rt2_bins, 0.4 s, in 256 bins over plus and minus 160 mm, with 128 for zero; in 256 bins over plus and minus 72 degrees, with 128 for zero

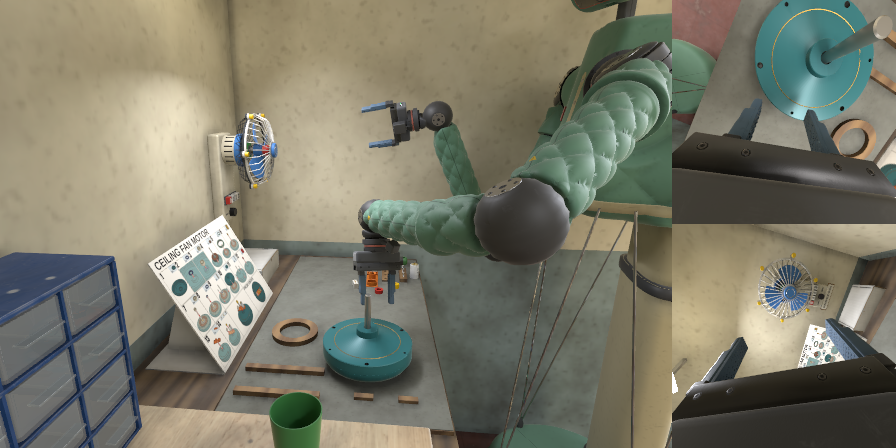R 701 1 1346, 98 11 -17, -10 -42 -90, 110. L 588 356 944, -11 30 -95, 89 45 4, 60. Base. Camera 401 1270 1403, 30 -92 -27, -95 -31 0

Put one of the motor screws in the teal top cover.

0 128 128 128 128 128 128 0 126 51 123 122 122 156 117 128 128 128
